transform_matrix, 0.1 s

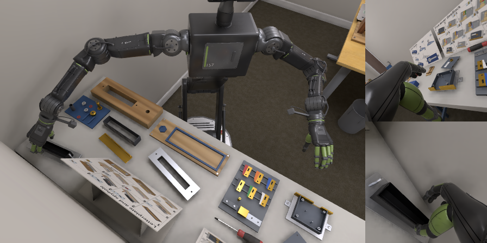R 359 -799 87, -17 -31 -94, 89 -45 -1, 60, tips 15 10 124, 24 84 125, 6 85 125, -10 40 66, -21 39 59. L 512 339 153, 50 -3 -86, -86 8 -50, 96, tips 15 12 123, 21 -106 124, 4 -106 125, -13 -107 122, -28 -104 102. Base. Camera 887 -239 1007, -56 6 -83, 6 100 3
right matrix: 0.416 0.894 -0.168 0.359 0.839 -0.448 -0.309 -0.799 -0.351 -0.013 -0.936 0.087; gripper: 0.060; thumb: 0.015 0.010 0.124; index: 0.024 0.084 0.125; middle: 0.006 0.085 0.125; ring: -0.010 0.040 0.066; little: -0.021 0.039 0.059
left matrix: -0.086 -0.860 0.503 0.512 -0.996 0.081 -0.032 0.339 -0.013 -0.504 -0.864 0.153; gripper: 0.096; thumb: 0.015 0.012 0.123; index: 0.021 -0.106 0.124; middle: 0.004 -0.106 0.125; ring: -0.013 -0.107 0.122; little: -0.028 -0.104 0.102
base: 0.000 0.000 0.000

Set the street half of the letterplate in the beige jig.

right matrix: 0.416 0.894 -0.168 0.354 0.839 -0.448 -0.308 -0.798 -0.351 -0.013 -0.936 0.069; gripper: 0.040; thumb: 0.016 0.027 0.123; index: 0.023 0.075 0.125; middle: 0.006 0.077 0.124; ring: -0.010 0.041 0.064; little: -0.022 0.039 0.059
left matrix: -0.086 -0.860 0.503 0.512 -0.996 0.081 -0.033 0.339 -0.013 -0.504 -0.864 0.153
base: 0.000 0.000 0.001
